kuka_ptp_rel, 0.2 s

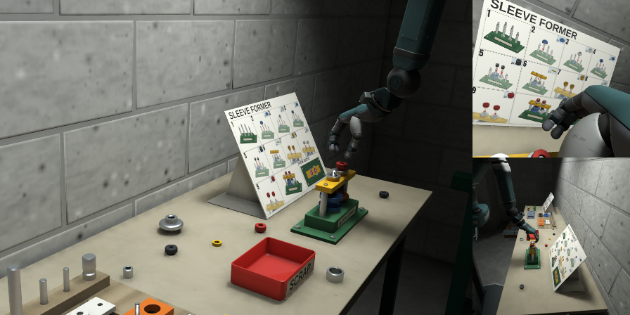R joints 26 32 140 -31 24, 453 -161 192, 18 18 -97, 71 -70 0, 42, tips 15 18 125, 24 75 125, 6 75 125. Torso joints 843. Base. Camera 268 1162 555, 32 -90 -29, -93 -35 6

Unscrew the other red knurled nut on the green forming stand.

PTP_REL {A1 0.72, A2 3.31, A3 -0.45, A4 -2.99, A5 0.32}
